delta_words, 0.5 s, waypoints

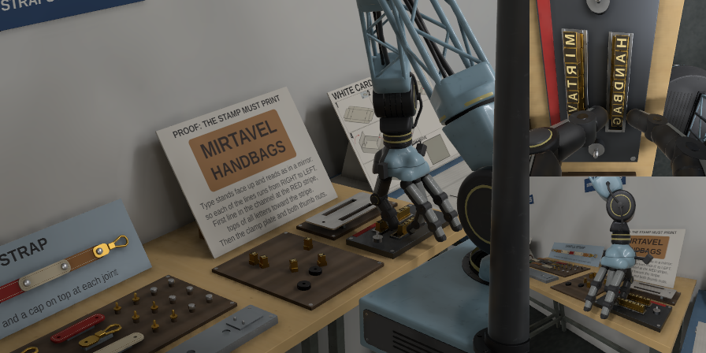R 247 774 1739, 4 100 -3, 73 -5 -68, 21, tips 0 -24 175, 30 113 166, 0 21 178, -30 113 166. Base. Camera 809, -2 35 94, 100 6 0

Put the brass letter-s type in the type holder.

R left 13 up 28 near 5 ccw 4 close 1t500500500i500511492m500500500r500512491 B500500500
